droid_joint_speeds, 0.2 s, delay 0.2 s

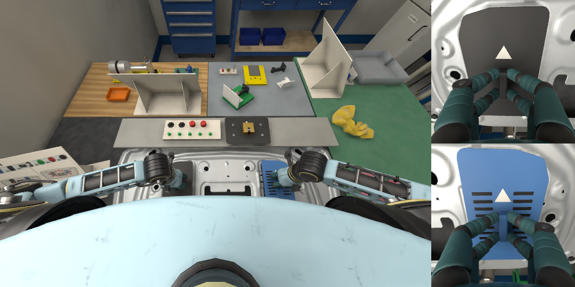R joints -16 77 -33 139 42 -70 149, 230 -269 22, 0 0 -100, 1 -100 0, 8, tips 19 -12 130, 19 12 131, -19 12 131, -19 -12 131. L joints 13 56 -66 137 -147 87 -17, 226 163 19, 0 0 -100, 1 -100 0, 7, tips 19 12 130, 19 -12 131, -19 -12 131, -19 12 131. Torso joints 916. Base. Head 0 64. Camera 113 0 635, 43 0 -90, 0 -100 0

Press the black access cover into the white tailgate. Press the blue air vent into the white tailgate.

[0.00, -0.09, -0.04, -0.07, -0.07, -0.01, -0.04, 1.00, 0.000, 0.000, 0.000, 0.000, 0.000, 0.000, 0.000, 0.000, 0.000, 0.000, 0.000, 0.000, -0.01, -0.05, -0.03, -0.09, -0.05, -0.02, -0.01, 1.00, 0.000, 0.000, 0.000, 0.000, 0.000, 0.000, 0.000, 0.000, 0.000, 0.000, 0.000, 0.000, 0.000, 0.000, 0.000, 0.00, 0.00, 0.00]
